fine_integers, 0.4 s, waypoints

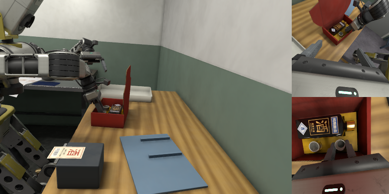R 438 -53 41, 41 -3 -91, -6 -100 1, 31. L 391 191 203, 32 -72 -62, -91 -41 0, 110. Base. Camera 457 -990 411, 19 94 -29, 98 -17 7
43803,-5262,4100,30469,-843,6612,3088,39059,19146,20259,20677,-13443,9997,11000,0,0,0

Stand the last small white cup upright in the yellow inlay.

43810,-5261,4199,30467,-842,6602,4588,41663,17872,20445,21036,-14662,9331,7000,10,2,4
